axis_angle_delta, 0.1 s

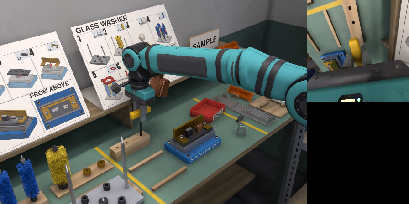R 836 149 119, 0 4 -100, 100 4 0, 19. Camera 18 713 749, 69 -53 -50, -62 -78 -4

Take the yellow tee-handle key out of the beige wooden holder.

position: 0.0 0.4 2.8; rotation: -1.00 -0.01 0.00 2.0; gripper: 0.0
